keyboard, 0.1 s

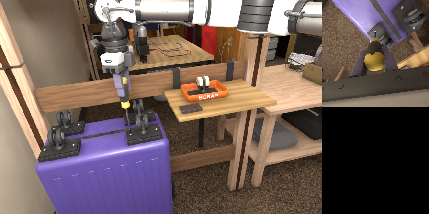R -129 250 575, 1 100 0, 27 0 96, 32. Base. Camera 1101, -3 48 87, 100 7 0

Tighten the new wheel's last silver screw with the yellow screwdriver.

> w1 q13 x8
